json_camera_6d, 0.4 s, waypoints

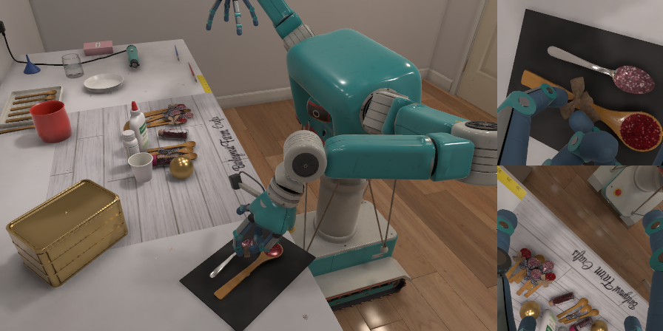R -48 -421 1150, 0 81 58, 30 55 -78, 126, tips 0 -73 123, 72 0 123, 0 72 123, -72 0 123. L 8 159 719, -39 82 43, -31 -55 77, 66, tips 0 97 106, 23 0 124, 0 17 79, 3 0 115. Camera 599, 0 -81 -58
{"right": {"position": [-0.048, -0.421, 1.150], "rotation": [0.955, -0.176, 0.240, 0.298, 0.555, -0.777], "gripper": 0.126, "thumb": [0.000, -0.073, 0.123], "index": [0.072, 0.000, 0.123], "middle": [0.000, 0.072, 0.123], "ring": [-0.072, 0.000, 0.123]}, "left": {"position": [0.008, 0.159, 0.719], "rotation": [-0.868, -0.164, -0.469, -0.312, -0.553, 0.772], "gripper": 0.066, "thumb": [0.000, 0.097, 0.106], "index": [0.023, 0.000, 0.124], "middle": [0.000, 0.017, 0.079], "ring": [0.003, 0.000, 0.115]}}

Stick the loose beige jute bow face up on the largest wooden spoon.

{"right": {"position": [-0.048, -0.421, 1.150], "rotation": [0.955, -0.176, 0.240, 0.298, 0.555, -0.777], "gripper": 0.126, "thumb": [0.000, -0.073, 0.123], "index": [0.072, 0.000, 0.123], "middle": [0.000, 0.072, 0.123], "ring": [-0.072, 0.000, 0.123]}, "left": {"position": [0.017, 0.178, 0.711], "rotation": [-0.863, -0.154, -0.480, -0.329, -0.550, 0.768], "gripper": 0.066, "thumb": [0.000, 0.098, 0.105], "index": [0.022, 0.000, 0.123], "middle": [0.000, 0.017, 0.079], "ring": [0.003, 0.000, 0.114]}}
